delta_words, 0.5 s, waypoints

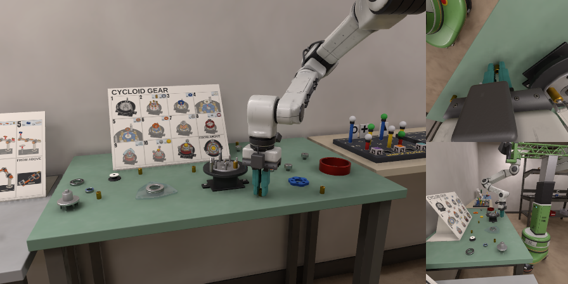R 127 370 804, 0 100 0, -91 0 43, 12. Base. Camera 389, 0 28 96, 100 1 0

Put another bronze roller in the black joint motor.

R left 5 up 32 away 2 close 12 B500500500
